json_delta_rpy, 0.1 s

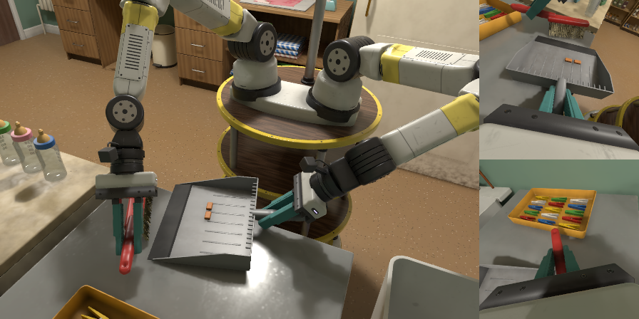R 815 -110 916, 61 36 -71, 51 -86 0, 22. L 598 95 886, 21 -68 -70, -95 -30 0, 22. Camera 1152 246 1475, -74 -30 -60, -40 92 4

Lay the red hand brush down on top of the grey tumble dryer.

{"right": {"position": {"x": 0.8, "y": -0.8, "z": -1.7}, "grip": 0.00}, "left": {"position": {"x": -5.1, "y": 2.5, "z": 3.5}, "rotation": {"roll": -0.7, "pitch": -0.3, "yaw": 2.4}, "grip": 0.00}}
